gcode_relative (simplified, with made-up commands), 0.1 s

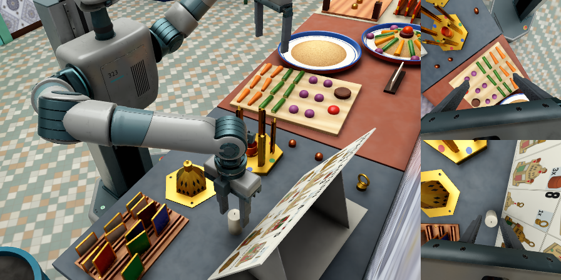R 727 -174 59, 0 0 -100, 100 0 0, 53. L 482 340 242, 0 0 -100, -94 34 0, 128. Base. Camera 1076 -572 794, -53 52 -67, 75 66 -8

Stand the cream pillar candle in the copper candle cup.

T1 G91 G1 X0.0 Y0.0 Z-0.6
